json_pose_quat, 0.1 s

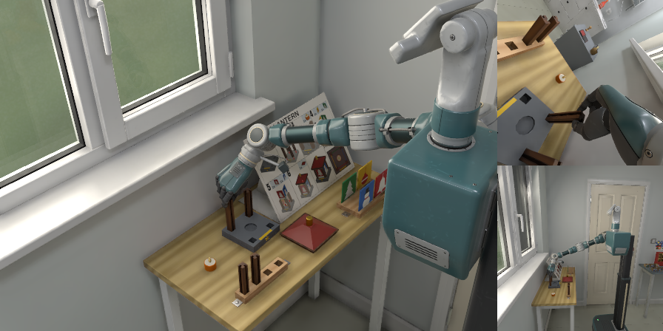R 702 -101 131, 34 3 -94, -3 100 2, 6, tips 15 33 124, 15 62 125, 7 45 62, -10 43 56, -22 42 51. Base. Camera -240 871 1192, 54 -62 -57, -77 -64 -5
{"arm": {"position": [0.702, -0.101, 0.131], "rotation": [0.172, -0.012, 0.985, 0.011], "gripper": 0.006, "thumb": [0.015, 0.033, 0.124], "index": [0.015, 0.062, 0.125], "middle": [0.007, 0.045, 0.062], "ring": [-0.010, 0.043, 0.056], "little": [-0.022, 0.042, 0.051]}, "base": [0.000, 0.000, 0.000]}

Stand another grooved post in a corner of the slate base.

{"arm": {"position": [0.702, -0.101, 0.130], "rotation": [0.171, -0.012, 0.985, 0.010], "gripper": 0.009, "thumb": [0.015, 0.030, 0.124], "index": [0.015, 0.065, 0.125], "little": [-0.021, 0.041, 0.051]}}
